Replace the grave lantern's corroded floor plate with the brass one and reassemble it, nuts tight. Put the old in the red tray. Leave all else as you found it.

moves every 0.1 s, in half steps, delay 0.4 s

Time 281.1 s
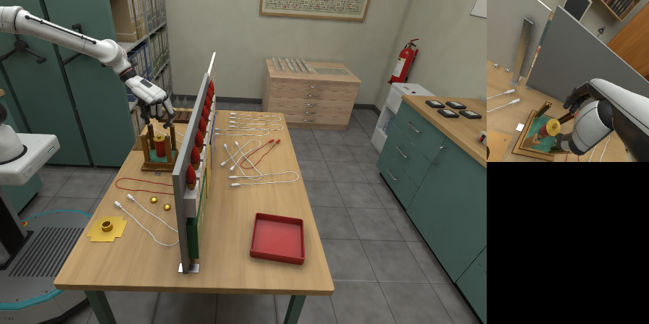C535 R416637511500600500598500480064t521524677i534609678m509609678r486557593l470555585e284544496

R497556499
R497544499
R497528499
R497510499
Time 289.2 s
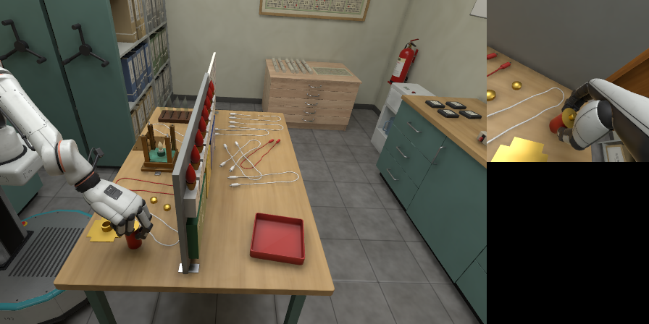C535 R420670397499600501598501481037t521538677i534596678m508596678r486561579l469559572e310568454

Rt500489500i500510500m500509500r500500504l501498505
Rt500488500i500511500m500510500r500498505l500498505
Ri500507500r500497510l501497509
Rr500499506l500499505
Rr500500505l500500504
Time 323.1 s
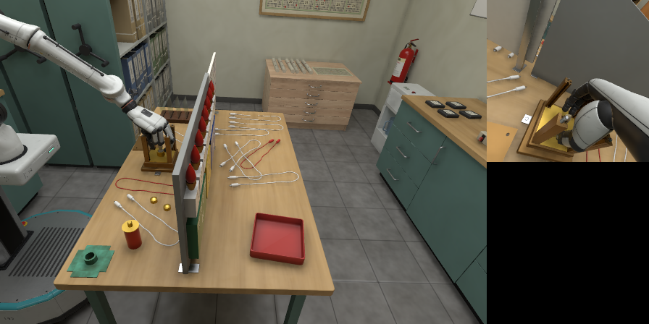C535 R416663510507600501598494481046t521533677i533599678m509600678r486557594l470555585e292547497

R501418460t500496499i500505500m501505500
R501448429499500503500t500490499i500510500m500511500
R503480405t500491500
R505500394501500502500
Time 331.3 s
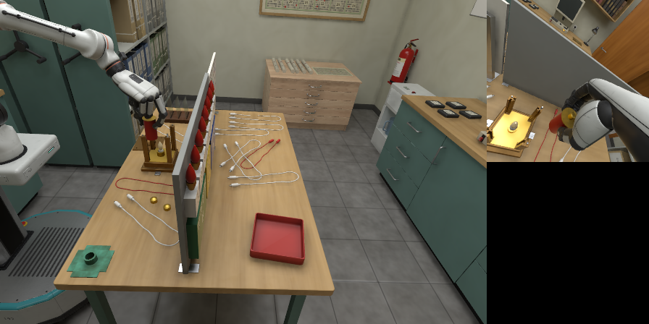C535 R417621486501600499598499480036t521539676i533596678m509596677r485561580l469560573e280543491

R496508540
R497502518
hold
hold
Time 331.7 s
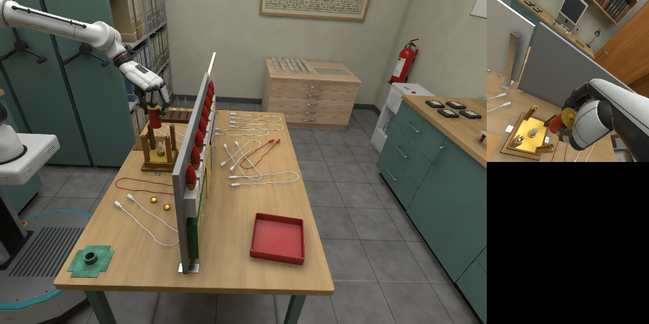C535 R416621505500600499598499480036t521539676i533596678m509596677r485561580l469560573e281543495

hold
hold
hold
R497498495
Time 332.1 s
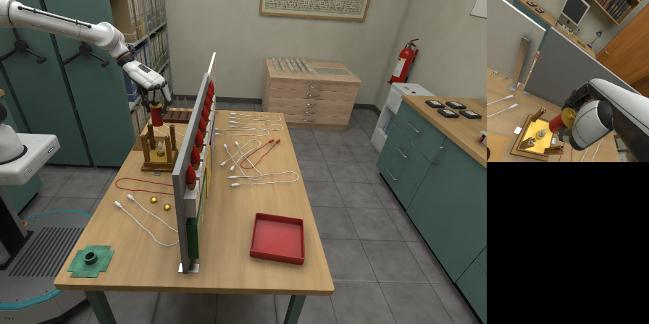C535 R416622511500600499598500480036t521539676i533596678m509596677r485561580l469560573e281544496

hold
hold
hold
R497510499
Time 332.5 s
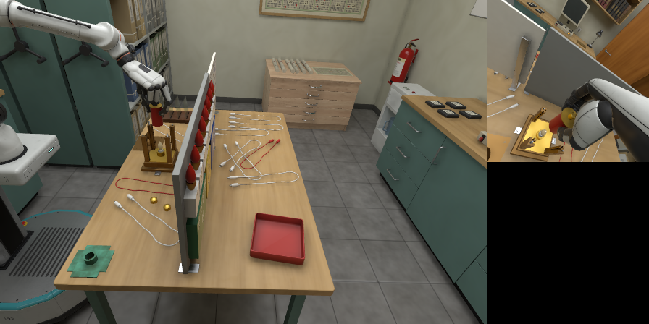C535 R416622511500600499598500480036t521539676i533596678m509596677r485561580l469560573e281544496

R497528499
R499550498
R499564498503500501500
R496572498t500509498
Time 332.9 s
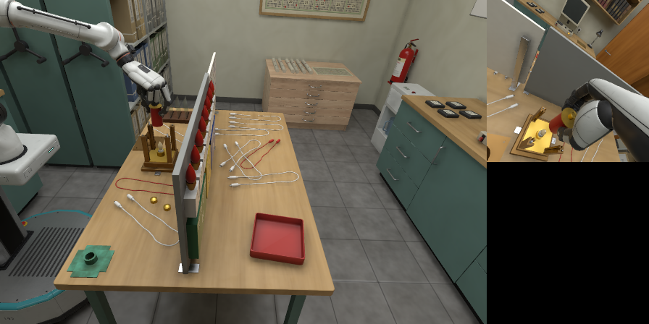C535 R416622511500600499598500480036t521539676i533596678m509596677r485561580l469560573e281544496

R496572498
R496570498
R496568498
R497552499
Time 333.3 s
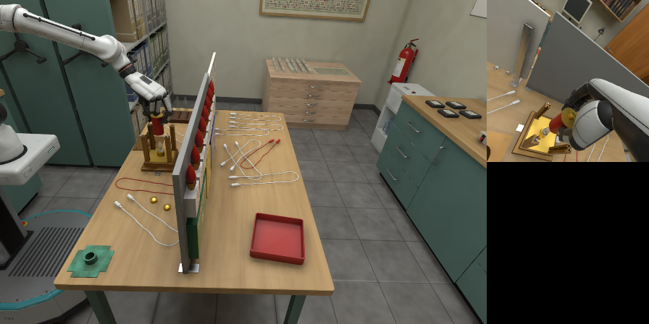C535 R416635511499600500598501480036t521539676i533596678m509596677r485561580l469560573e283544496

R499534498
R499514498
hold
R497496499
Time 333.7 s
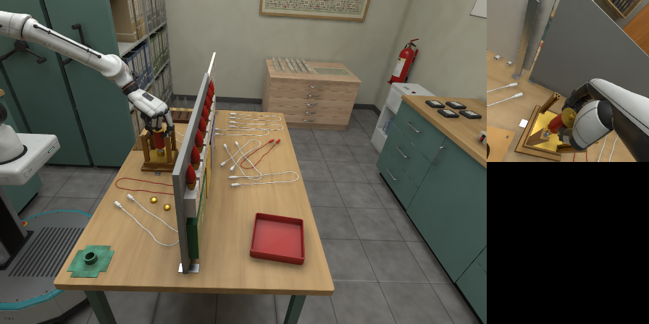C535 R416650511499600501598501480036t521539676i533596678m509596677r485561580l469560573e288546497

hold
hold
hold
R499498498501500502500
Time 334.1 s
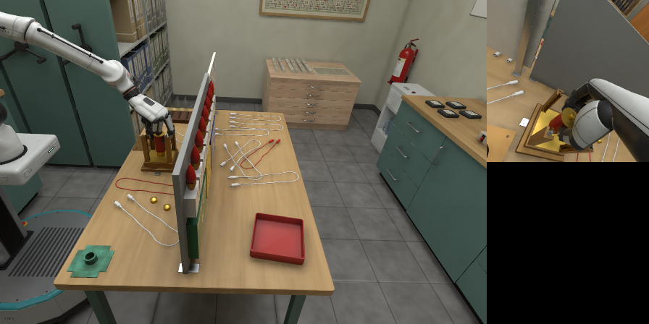C535 R416654511500600501598500480036t521539676i533596678m509596677r485561580l469560573e290546497

R498500497
R496504498
R497506499
R497508499t502509498
R497508499
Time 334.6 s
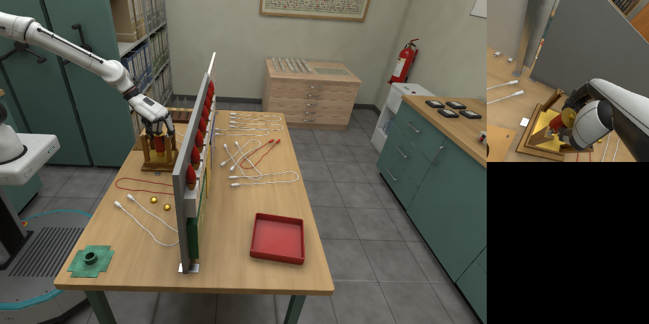C535 R416654511499600501598501480036t521539676i533596678m509596677r485561580l469560573e290546497

R497508499
R497506499
R497508499t501510498i499493498m500495498
R497508499
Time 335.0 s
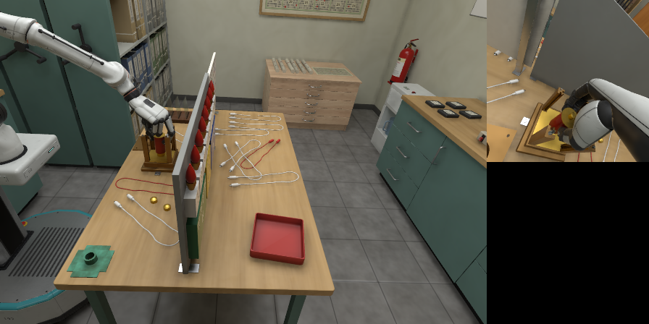C535 R416656511499600501598501480036t521539676i533596678m509596677r485561580l469560573e291547497

R497508499
R499506498
R499506498
R497508499
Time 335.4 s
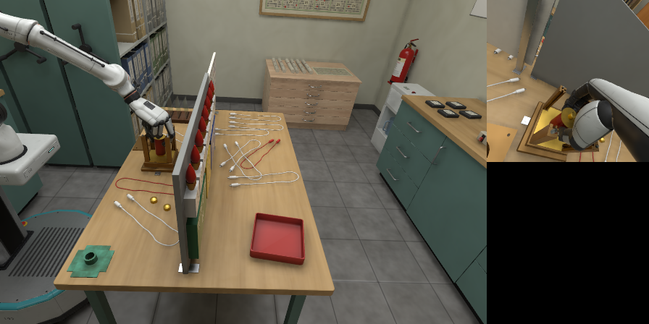C535 R416658511499600501598501480035t522539676i533596678m509596677r485561580l469560573e292547497

R497496499
R497496499
hold
hold
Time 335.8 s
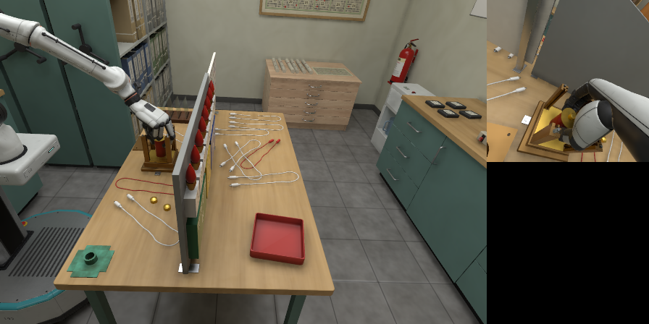C535 R416660511499600501598501480035t521538676i533595678m509595677r485561580l469560573e293548497

hold
hold
Rt501509498i500495499m500497499
Rt500504500i500498500m500499500
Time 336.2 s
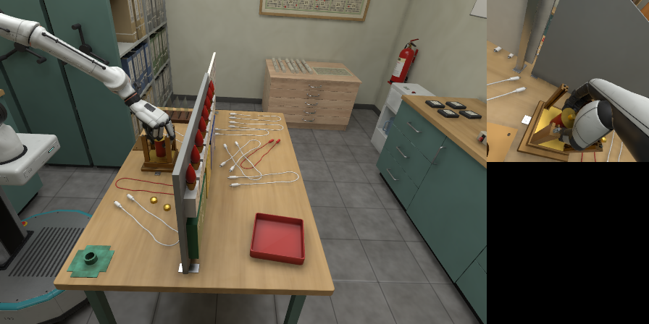C535 R416660511499600501598501480035t521538676i533595677m509595677r485561580l469560573e293548497

Rt500499500i500501500m500501500
Rt500499500m500501500
Rt500498500i500502500m500502500
Rt500498500i500502500m500502500
Rt500495500i500505500m500505500r500500501l500500501
Rt500489500i500510500m500511500r500500504l500500504
Rt500489500i500509500m500510501r500499506l501497507
Ri500506500r501495507l502495506
Rr500497508l502497505
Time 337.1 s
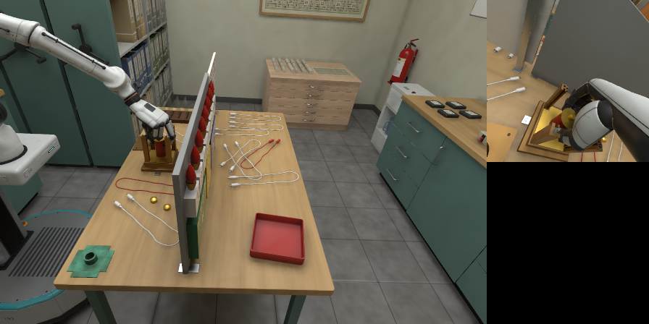C535 R416660511499600501598501480040t521536677i534598678m509597677r485561580l469560573e293548497

Ri500501500m500501500l501498504
Rr500501505l500501504
Rr500500503l500500502
Rl500501502
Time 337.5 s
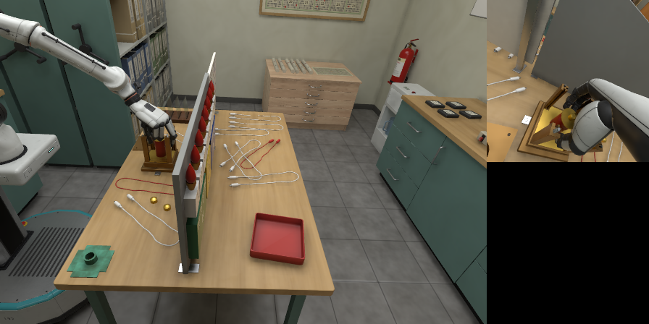C535 R416660511499600501598501480062t521525677i534608678m509608678r486559586l469556579e293548497

Rl501500501
hold
hold
R497484499
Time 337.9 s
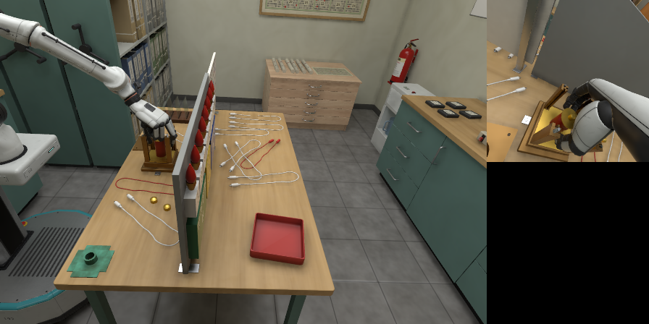C535 R416660511499600501598501480064t521524677i534609678m509609678r486557593l469555584e293548497

R497466499
R499436498
R499412498
R498402504
R496406512500500500500t501502500i500499500m500499500
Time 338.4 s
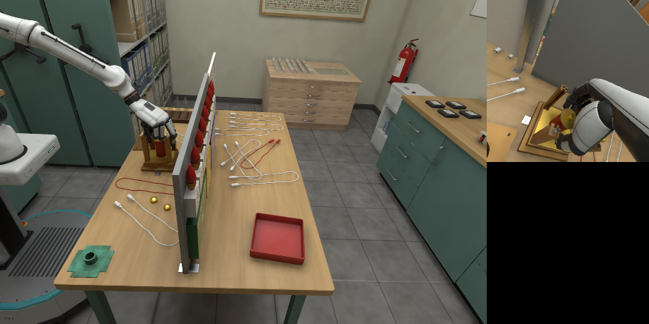C535 R416658511499600501598501480064t521523677i534609678m509609678r486557594l470555585e292547497

R490428537499498498500t501508500i500493500m500493500
R483454564499496498500t500512500i500489500m500488500
R478474586498496497500t500511500i500489500m500488500
R475486597498494497500t500510500i500489500m500488500
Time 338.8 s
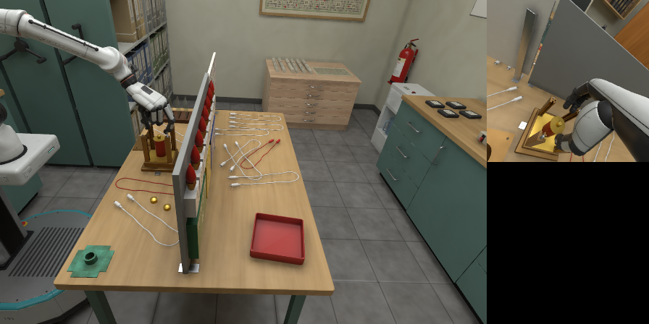C535 R416640511500600501598501480064t521523677i534609678m509609678r486557594l470555585e286545496

R474494600501494497500t500510500i500489500m500488500
R474498600501494497500t500510500i500491500m500495500
R474504596501496497500t500503500i500495500m500495500
R475508597500494496500t500503500i500498500
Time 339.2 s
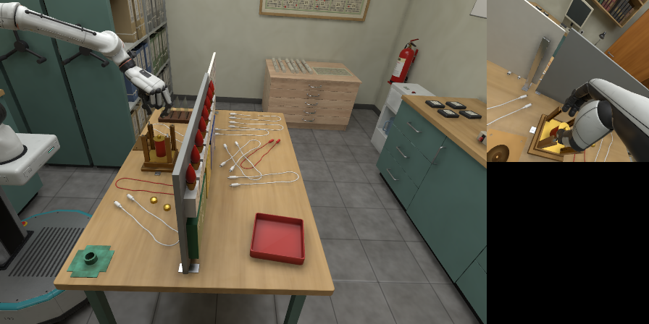C535 R412631526502600500598498482040t521535677i534597678m509597678r486557594l470555585e281544498

R475514597500494496500
R472516597502494496500t500501500i500499500
R474520596502494496500t500502500m500499500
R476522595501494497500t500501500m501500500
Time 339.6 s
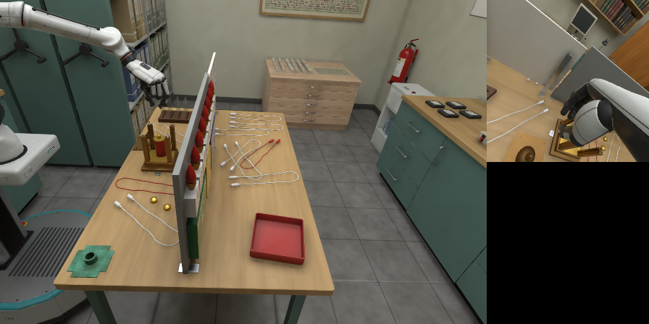C535 R407631549505600499599495486022t521544677i534587678m509588678r486557594l470555585e281544503

R476524595501494497500
R474522596502496496500m500501500
R474522596501496495500
R476522595501494495500
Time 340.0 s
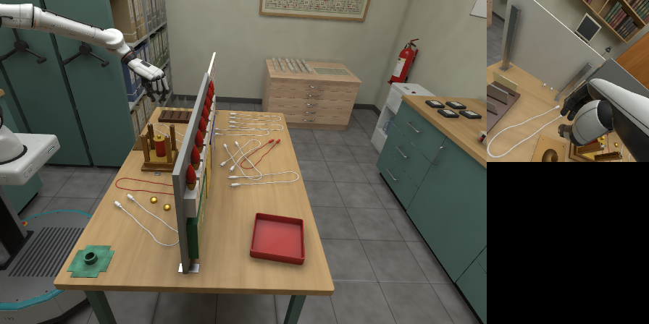C535 R402635571508600499599492490018t522546677i534586678m509586678r486557594l470555585e283546509

R475524593501494497500
R475524593501494497500
R474524596501494495500
R475522593501494495500
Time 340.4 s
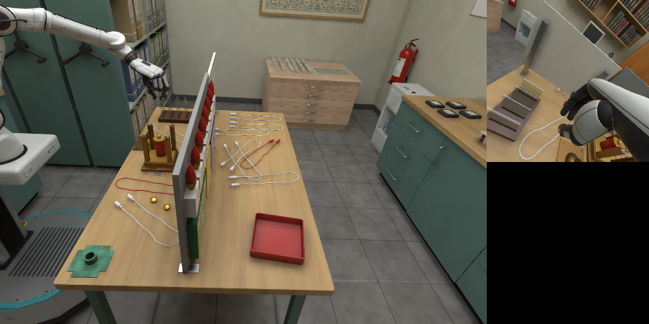C535 R397641592511599499599489493018t522546677i534586678m509586678r486557594l470555585e286549519

R479516574
R487510548503498498500
R495504522503498498500
R496500505
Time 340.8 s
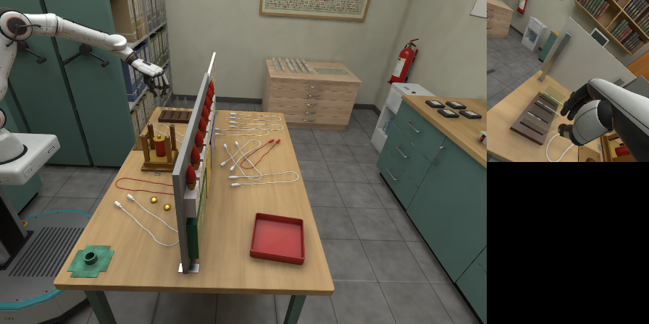C535 R392646614514599499599486497018t522546677i534586678m509587678r486557594l470555585e289555531

hold
hold
R496502498
R495510499501498497500
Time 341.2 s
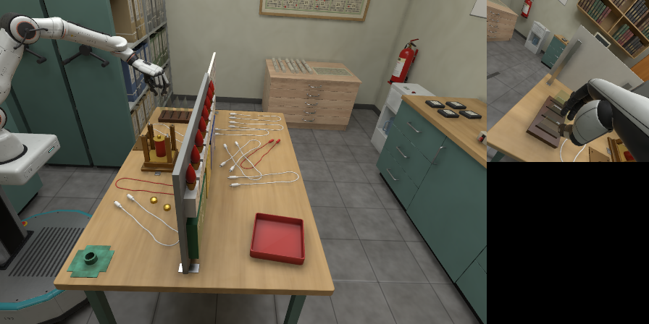C535 R390649623516599499599484499018t522546677i534586678m509587678r486557594l470555585e290560538

R497524499
R501534497500500500500
R503530498
R501520497
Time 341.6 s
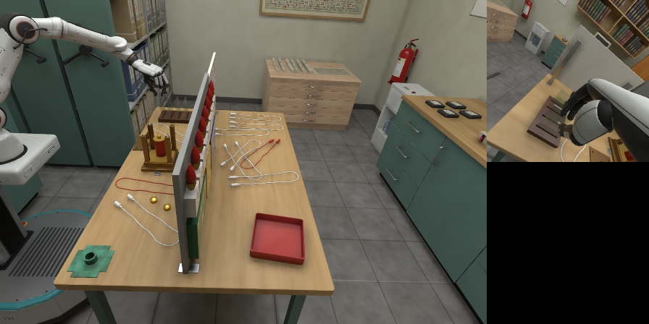C535 R390649623516599500599484499018t522546677i534586678m509587678r486557594l470555585e290560538

R499514498
R499510498t500503500i500498500m500497500
R501508497t500505500i500495500m500495500
R502504496t500505500m500495500
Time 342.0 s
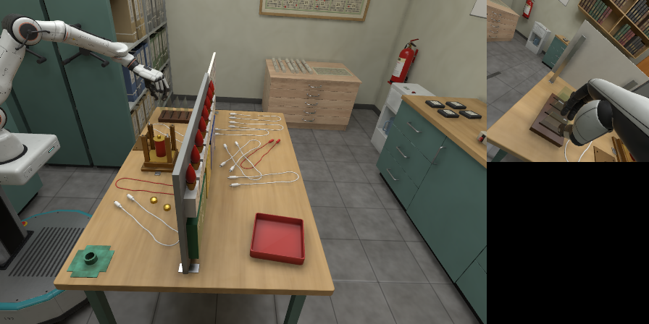C535 R390656624516599500599484500018t522546677i534586678m509587678r486557594l470555585e291561539

R503502498t500505500i500495500m500495500
R503500498t499505500i500495500m500495500
R503498498t499505500i500495500m500495500
R503498498t500505500i500495500m500495500
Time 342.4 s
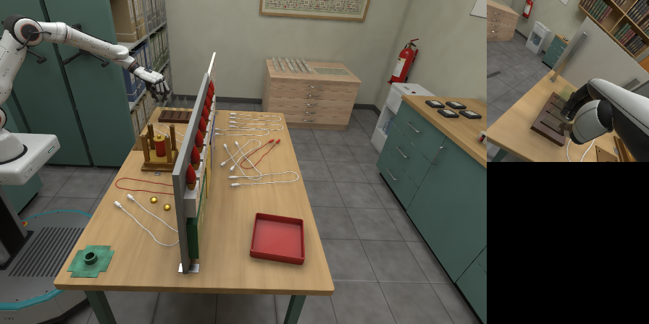C535 R390659623516599500599484499012t522550677i534583678m509583678r486557594l470555585e292562540

R504498500t500503499i499499499m500499499
R503498498t501509497i499497499m500497498r500500498l500500498
R503498498t502514494i498495497m499495496r500500496l501500496
Rt502515494i498493497m499493496r500500496
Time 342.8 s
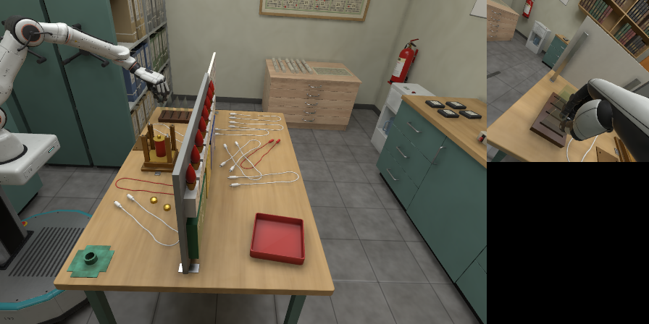C535 R392659623516599500599484500002t521554677i534577678m509577678r486557594l470555585e292563540

Ri498492497m499492497r500500496l501501496
Rt502514496r500500496l501501496
Rr500501496
Rr500501496l500501497
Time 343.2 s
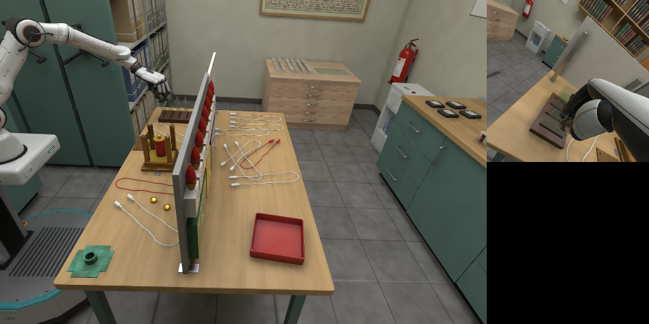C535 R393659624516599500599484499000t521556676i533577678m509577677r486557591l470556582e293563540

Rr500501496l500501497
hold
Rr500501496l500501497
R499492498
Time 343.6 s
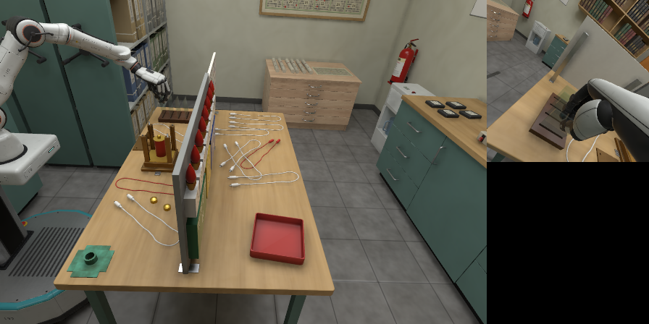C535 R393659624516599500599484499000t521556676i533577678m508576678r486557586l470557578e293563540

R499486498
R499478498t501515495r499502499l500501499
R498468497
R498448497
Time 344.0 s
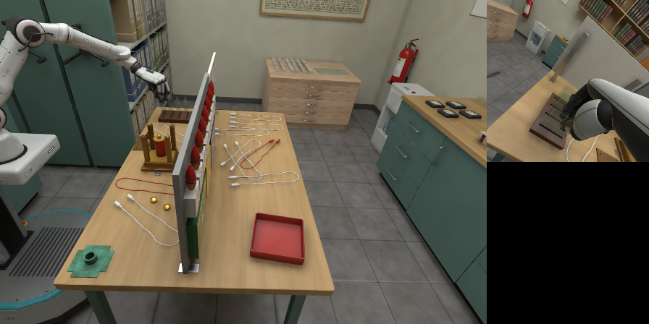C535 R393659624516599500599484499000t521556677i533577678m508576678r486558581l469558574e293563540

R496426498r500502499
R486408499
R475404497
R472412484
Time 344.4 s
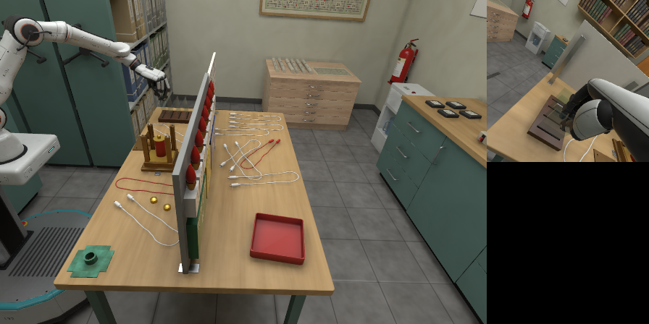C535 R393654623516599500599484499000t521556676i533577678m508576678r486560580l469559573e292562539

R477426467498498501500
R493446439497498502500
R509464415495496503500
R517476401495496503500
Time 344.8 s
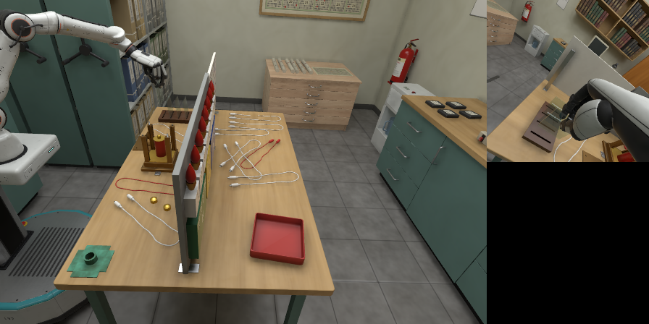C535 R389635623517599500599483499000t521556676i533577678m508576678r486561579l469559572e288558535

R516478399495496503500
R514478400495498503500
R514478407495498503500
R512482427497498502500
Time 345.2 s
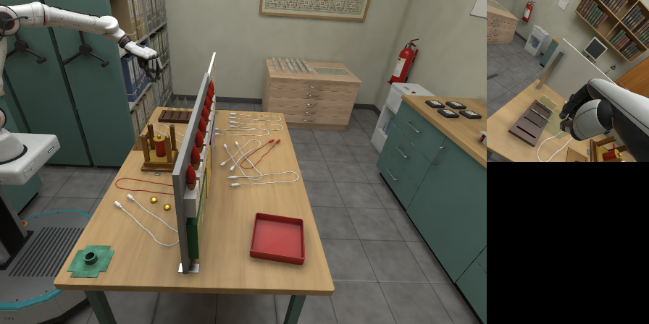C535 R389625608515599498599485502000t521556676i533577678m508576678r486561579l469559572e283551525

R506488452498498501500
R502494476
hold
hold
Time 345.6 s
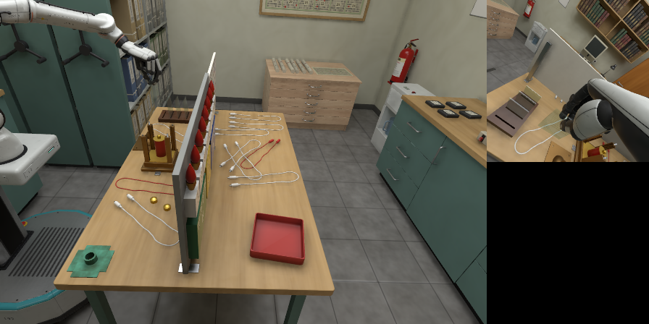C535 R392620588514599496599487505000t521556676i533577678m508576678r486561579l469559572e279545513

hold
hold
hold
R501492483497500499500
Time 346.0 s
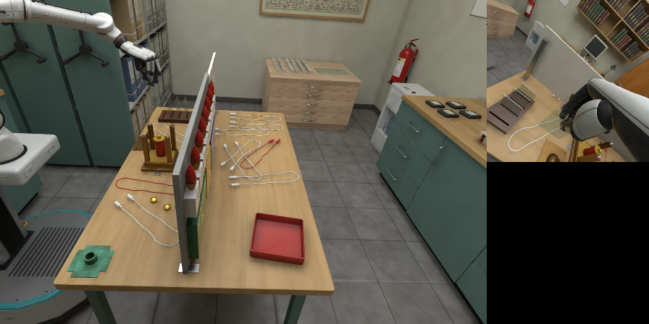C535 R393620584513599495599487506000t521556676i533577678m508576678r486561579l469559572e277544510

R505488462
R510480435498498501500
R512474416497496502500
R514470405495494503500
R513472403494496501500
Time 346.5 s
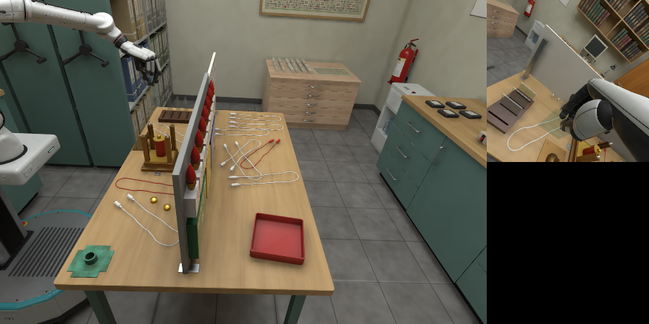C535 R393619582513599494599487506000t521556676i533577678m508576678r486561579l469559572e277544509

R515474402496496500500
R515474402496496500500
R515478402494496501500
R514484405494496501500
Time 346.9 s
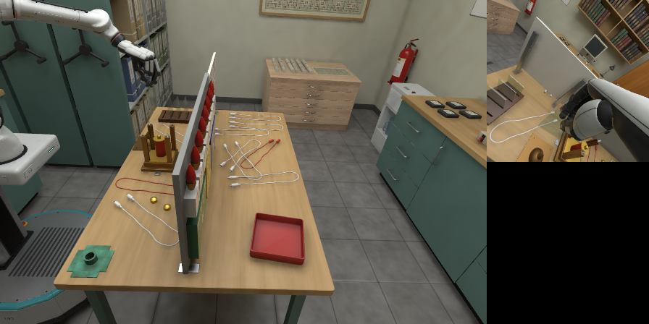C535 R396615565512599492599488510000t521556676i533577678m508576678r486561579l469559572e272542502

R515490402493496500500
R515496402493496500500
R515506402
R514512407496498500500
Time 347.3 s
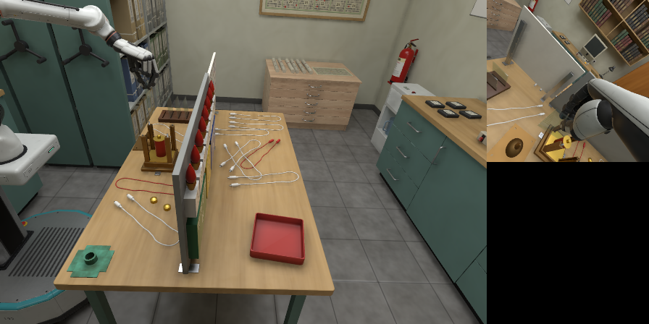C535 R399610544512599489599490514000t521556676i533577678m508576678r486561579l469559572e267541497

R509520427496496500500
R504528453496498500500
R499526479
R496520498
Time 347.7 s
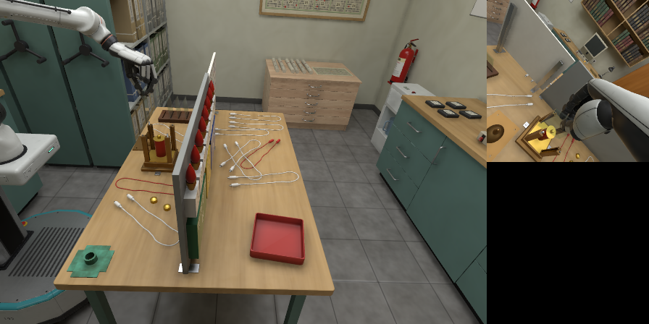C535 R403610523512598486598491517000t521556676i533577678m508576678r486561579l469559572e265541494

R495518503499500498500
R498520504
R497514514
R497506523
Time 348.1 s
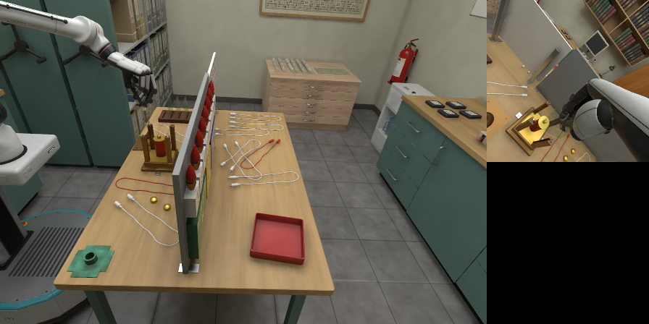C535 R405615511511598484598492519000t521556676i533577678m508576678r486561579l469559572e265541493

R503500517
R510500508
R515500502503504501500
R514498496507510500500
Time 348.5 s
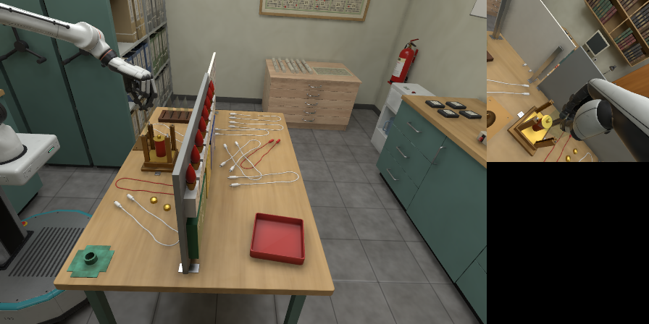C535 R404620513512598483598491519000t521556676i533577678m508576678r486561579l469559572e265541493

R505496490516518500500
R495496484523524500500t501514495i499494498m500492496
R491496482528524499500
R490496483525522499500
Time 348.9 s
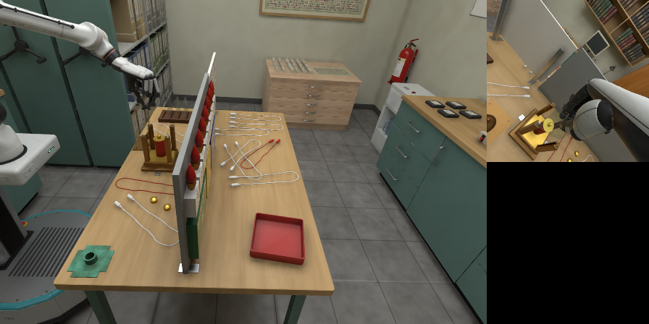C535 R406620516511598483598492518000t521556676i533577678m508576678r486561579l469559572e268541494

R491496489515514498500
R495498496504506500500
hold
hold
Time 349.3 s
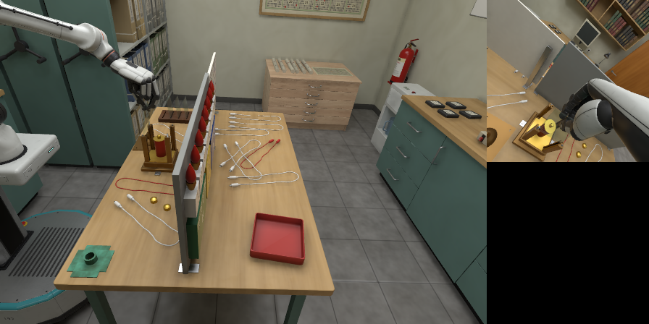C535 R407620514509600497600491501000t521556676i533577678m509576678r486561579l469559572e267541494

hold
hold
hold
R498498501
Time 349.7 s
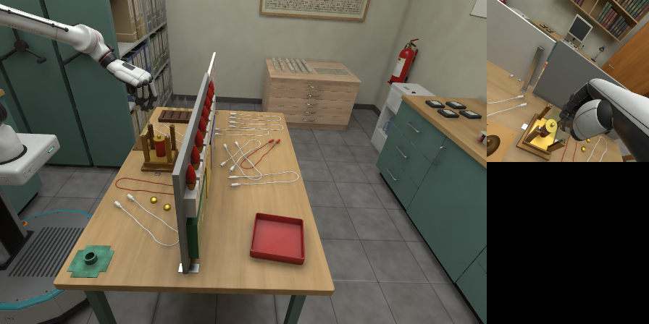C535 R406620513510599503599490494000t521556676i534577678m509576678r486561579l469559572e266541493

hold
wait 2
R499500498
R499502498
hold
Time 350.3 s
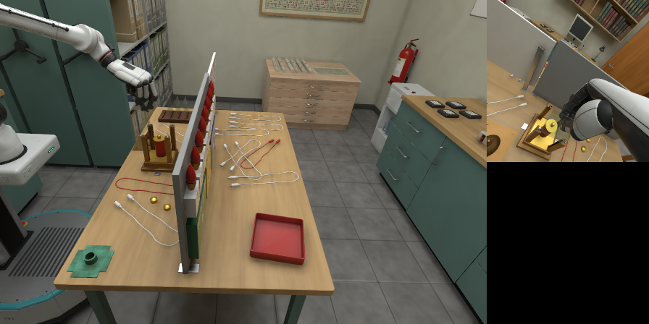C535 R406620513510599503599490494000t521556676i534577678m509576678r486561579l469559572e266541493

R498502501
R498504501
R497504499
R498496497
hold
